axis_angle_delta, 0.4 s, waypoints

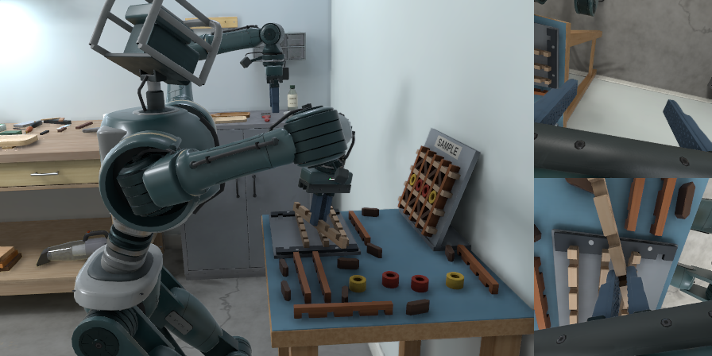R 379 -32 77, -18 -1 -98, -91 -38 17, 11. L 307 394 280, 0 0 -100, 0 100 0, 110. Base. Camera 235 -1035 491, 3 96 -29, 100 -4 -3

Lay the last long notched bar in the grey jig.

right position: -5.9 7.9 -0.8; rotation: -0.18 0.19 -0.96 17.4; gripper: 0.0
left position: 0.0 0.0 0.0
base: 0.0 0.0 0.0
